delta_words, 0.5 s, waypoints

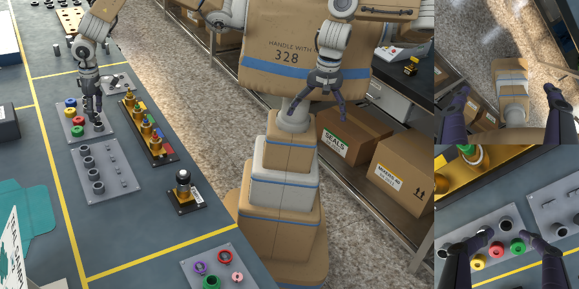R -368 765 1095, 0 100 0, -3 0 -100, 43, tips 0 -30 146, 0 30 147. L 305 635 940, 0 100 0, -99 0 15, 126, tips 0 75 146, 0 -74 147. Base. Camera 828, 2 63 78, 100 -4 0

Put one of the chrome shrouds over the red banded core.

R down 42 near 1 tipaway 0 open 1i500500500 L right 0 tipaway 0 B500500500
